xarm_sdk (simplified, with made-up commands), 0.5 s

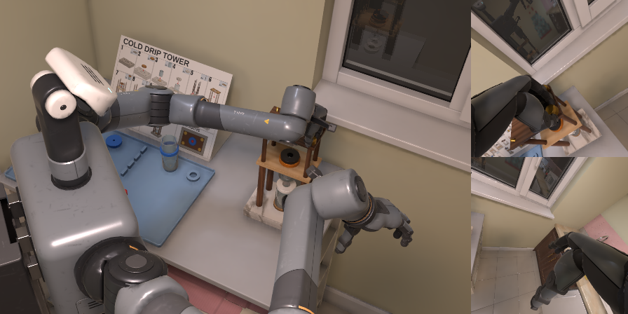R 542 -225 1337, 0 0 -100, 100 0 0, 96, tips 17 -13 122, 29 106 123, 6 107 125, -18 107 121. L 678 208 1159, -1 0 -100, -77 -64 0, 17, tips 17 -30 123, 25 -65 125, 6 -62 124, -13 -40 65. Base. Camera -14 -780 2315, 30 62 -72, 91 -40 3
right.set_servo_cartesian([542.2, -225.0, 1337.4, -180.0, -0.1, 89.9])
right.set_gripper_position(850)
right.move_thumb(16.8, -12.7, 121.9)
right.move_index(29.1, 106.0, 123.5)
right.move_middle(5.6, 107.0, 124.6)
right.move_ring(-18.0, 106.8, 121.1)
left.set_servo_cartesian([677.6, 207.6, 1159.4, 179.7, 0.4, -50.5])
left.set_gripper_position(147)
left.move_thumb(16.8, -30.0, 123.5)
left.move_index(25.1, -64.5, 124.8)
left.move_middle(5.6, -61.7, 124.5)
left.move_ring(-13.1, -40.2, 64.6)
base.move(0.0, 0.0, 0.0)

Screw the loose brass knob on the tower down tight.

right.set_servo_cartesian([541.9, -224.0, 1337.7, -180.0, 0.0, 89.9])
left.set_servo_cartesian([677.4, 208.8, 1159.7, 179.8, 0.3, -106.9])
left.set_gripper_position(8)
left.move_thumb(17.8, -42.3, 120.5)
left.move_index(24.1, -57.6, 122.9)
left.move_middle(5.6, -56.7, 122.5)
left.move_ring(-13.2, -40.2, 60.2)
base.move(-0.1, 0.0, 0.0)
